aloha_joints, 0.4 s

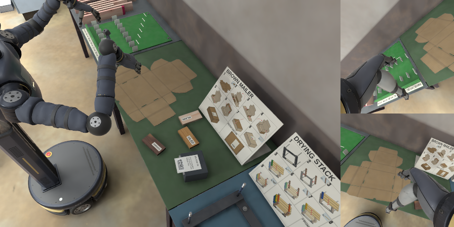R joints 81 42 -57 106 -107 92 -109, 547 -134 1113, -16 34 -93, 97 -10 -20, 96, tips 15 -12 123, 21 106 124, 4 106 125, -13 107 122, -28 104 102. L joints 49 57 -15 113 60 -101 28, 518 357 1105, 0 0 -100, -100 0 0, 96, tips 15 12 123, 21 -106 124, 4 -106 125, -13 -107 122, -28 -104 102. Torso joints 698. Base. Camera 301 -1047 1933, 29 54 -79, 88 -48 0
[0.850, 0.996, -0.258, 1.971, 1.041, -1.767, 0.483, 1.00, 0.015, 0.012, 0.123, 0.021, -0.106, 0.124, 0.004, -0.106, 0.125, -0.013, -0.107, 0.122, -0.028, -0.104, 0.102, 1.411, 0.741, -1.000, 1.843, -1.874, 1.606, -1.909, 1.00, 0.015, -0.012, 0.123, 0.021, 0.106, 0.124, 0.004, 0.106, 0.125, -0.013, 0.107, 0.122, -0.028, 0.104, 0.102, 0.698, 0.000, 0.000, 0.000]

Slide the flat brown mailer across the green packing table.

[0.850, 0.995, -0.258, 1.971, 1.041, -1.767, 0.483, 1.00, 0.015, 0.012, 0.123, 0.021, -0.106, 0.124, 0.004, -0.106, 0.125, -0.013, -0.107, 0.122, -0.028, -0.104, 0.102, 1.197, 0.726, -0.901, 1.836, -1.674, 1.461, -1.496, 1.00, 0.015, -0.012, 0.123, 0.021, 0.106, 0.124, 0.004, 0.106, 0.125, -0.013, 0.107, 0.122, -0.028, 0.104, 0.102, 0.698, 0.000, 0.000, 0.000]
